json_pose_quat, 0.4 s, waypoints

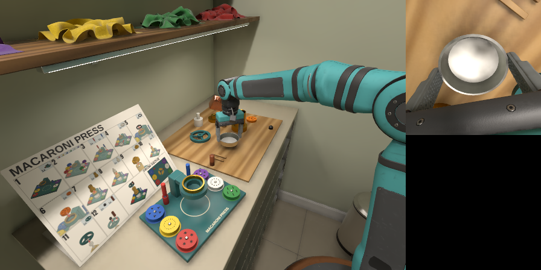R 608 -340 60, 0 0 -100, 75 66 0, 90. Camera 337 404 559, 41 -75 -52, -89 -46 -4
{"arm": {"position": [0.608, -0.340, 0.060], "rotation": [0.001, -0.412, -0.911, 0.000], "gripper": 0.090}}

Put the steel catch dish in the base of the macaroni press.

{"arm": {"position": [0.599, -0.322, 0.070], "rotation": [0.002, -0.396, -0.918, -0.001], "gripper": 0.081}}
